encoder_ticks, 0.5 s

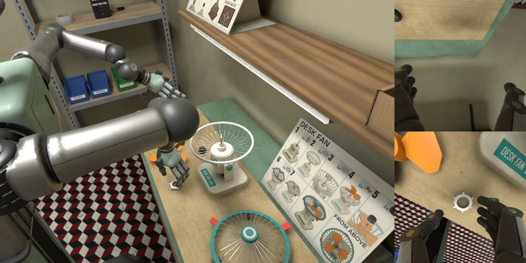R joints 91 1 -115 96 -64 -2 -121, 427 47 77, -1 1 -100, 58 -81 -1, 66, tips 0 -42 145, 23 41 147, 0 41 147, -23 41 147. L joints 111 80 -124 129 -40 -44 29, 572 377 255, 76 11 -64, -3 99 13, 126, tips 0 92 134, 23 -91 135, 0 -90 136, -23 -90 136. Torso joints 802. Base. Camera 310 -696 850, 24 75 -61, 92 -37 -10
3081,2061,739,3141,1319,2029,668,66,0,-42,145,23,41,147,0,41,147,-23,41,147,3310,2953,638,3512,1594,1550,2374,126,0,92,134,23,-91,135,0,-90,136,-23,-90,136,802,0,0,2048

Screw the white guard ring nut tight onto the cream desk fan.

3059,2061,719,3113,1338,2018,643,66,0,-42,145,23,41,146,0,41,146,-23,41,146,3309,2953,638,3512,1595,1550,2374,126,0,92,134,23,-91,135,0,-90,136,-23,-91,135,802,0,0,2048
